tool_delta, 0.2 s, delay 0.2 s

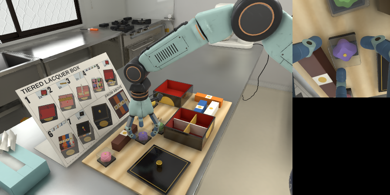R -36 505 623, 1 100 0, 14 0 -99, 66, tips 0 -41 147, 36 20 146, -35 20 147. Base. Camera 553, -2 50 87, 100 4 0

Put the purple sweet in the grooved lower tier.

R500500501500500500486t500506499i491495500m505497499 B500500500
